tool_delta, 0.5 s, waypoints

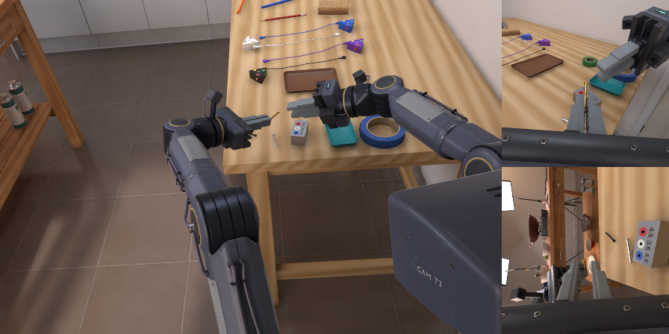R 48 641 842, -87 34 35, 39 92 6, 16. L -25 658 830, 80 27 54, 56 0 -83, 3. Camera 761, -6 70 71, 100 9 0

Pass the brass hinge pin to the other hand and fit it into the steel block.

R499498534 L500500500500500500498
